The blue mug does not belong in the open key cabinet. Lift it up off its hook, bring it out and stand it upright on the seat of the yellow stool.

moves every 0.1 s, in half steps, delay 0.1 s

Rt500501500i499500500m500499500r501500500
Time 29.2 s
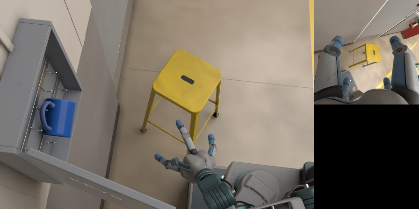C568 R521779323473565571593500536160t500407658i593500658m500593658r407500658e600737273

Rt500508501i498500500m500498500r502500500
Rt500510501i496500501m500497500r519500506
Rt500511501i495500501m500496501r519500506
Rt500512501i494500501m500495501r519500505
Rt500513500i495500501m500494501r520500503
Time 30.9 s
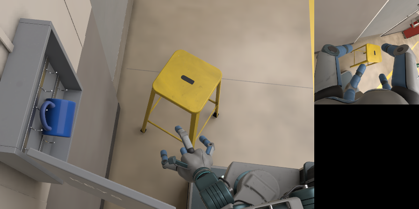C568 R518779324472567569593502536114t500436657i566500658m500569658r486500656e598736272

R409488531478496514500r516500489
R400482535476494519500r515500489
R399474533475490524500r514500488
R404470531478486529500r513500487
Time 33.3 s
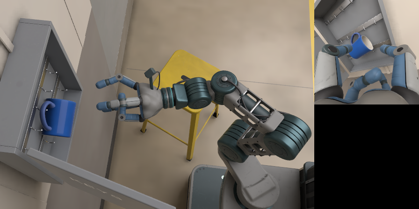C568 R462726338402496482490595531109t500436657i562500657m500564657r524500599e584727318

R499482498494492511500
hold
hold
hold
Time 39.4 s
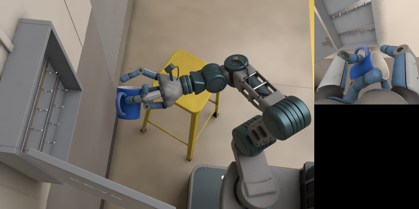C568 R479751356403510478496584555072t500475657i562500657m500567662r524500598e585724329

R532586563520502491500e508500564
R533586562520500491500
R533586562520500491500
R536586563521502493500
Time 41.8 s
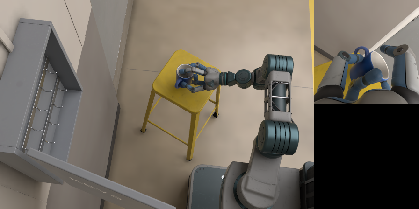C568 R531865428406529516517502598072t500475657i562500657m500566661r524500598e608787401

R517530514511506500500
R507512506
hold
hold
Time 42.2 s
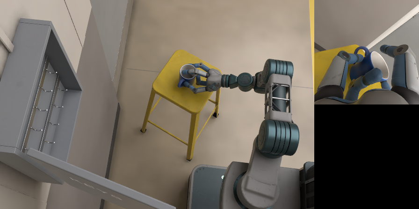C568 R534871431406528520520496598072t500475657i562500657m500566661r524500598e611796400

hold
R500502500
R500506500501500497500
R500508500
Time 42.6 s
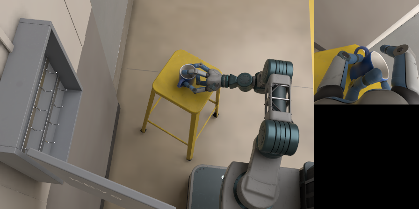C568 R534872431406528521520497598072t500475657i562500657m500566661r524500598e610796400

R500508500
R500508500
R500506500499500498500
R499508498
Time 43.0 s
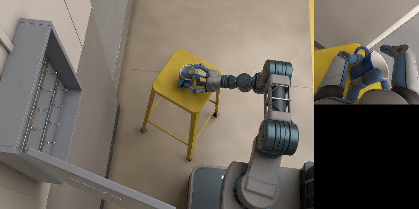C568 R534873431407529521520496598072t500475657i562500657m500566661r524500598e610797400

R499512498
R500498500500500500500
hold
hold
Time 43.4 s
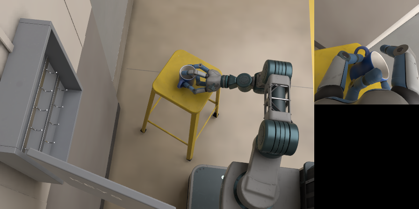C568 R534873431407530521520496598072t500475657i562500657m500566661r524500598e610797400

hold
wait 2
Rt500486500m500507500
Rt500485499m500505501
Rt500487497m500505501
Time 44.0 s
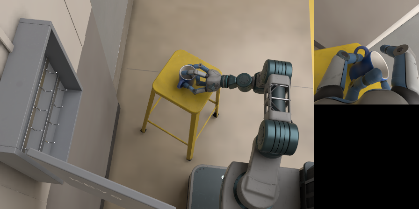C568 R534873431407530521521496598074t500473657i562500657m500566662r524500598e610797400

R499500498t500482499m500507500
Rt500485501m500513498
Rt500490502m500516496
Rm500515496
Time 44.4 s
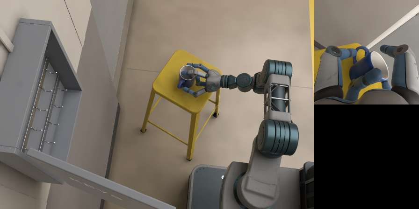C568 R534873431407530521520496598109t500449656i562500657m500577661r524500598e610797400

Rm500509497
hold
hold
R510492498
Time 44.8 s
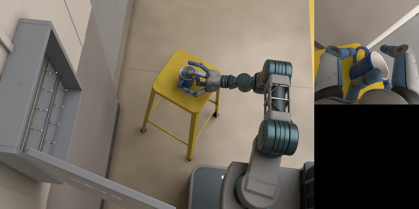C568 R534873431407530521520496598122t500448657i562500657m500589658r524500598e610797400

R520482496
R532460493
R538438492
R538416492498500496500
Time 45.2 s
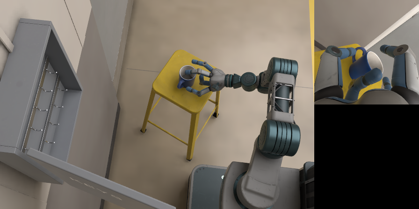C568 R539867430407530521521496598122t500448657i562500657m500589658r524500598e614792400

R535404491497500493500
R527406492499498492500
R522418495499498492500
R514442498497498493500
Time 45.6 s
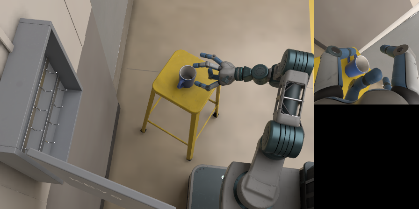C568 R546848428409534521521496598122t500448657i562500657m500589658r524500598e619771396

R508462499498500495500
R504482498
R500494500
R498500501500498500500
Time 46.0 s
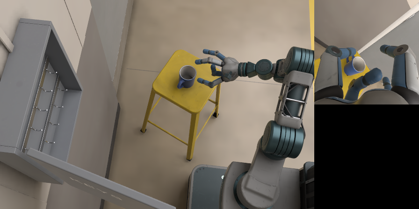C568 R547842428410538521521497598122t500448657i562500657m500589658r524500598e618760391

hold
hold
hold
hold
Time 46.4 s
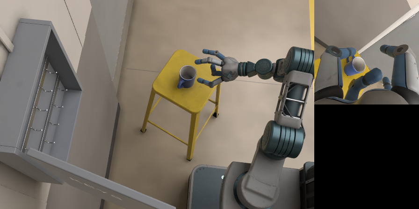C568 R547842428410538520520497598122t500448657i562500657m500589658r524500598e618760391

hold
hold
hold
hold
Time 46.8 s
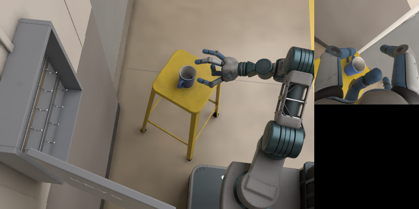C568 R547842428410538520520497598122t500448657i562500657m500589658r524500598e618760391

hold
hold
hold
hold
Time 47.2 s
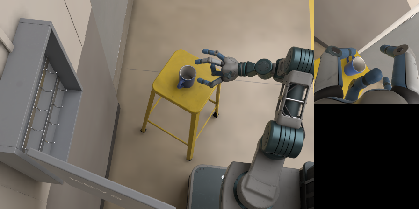C568 R547842428410538520520497598122t500448657i562500657m500589658r524500598e618760391

done
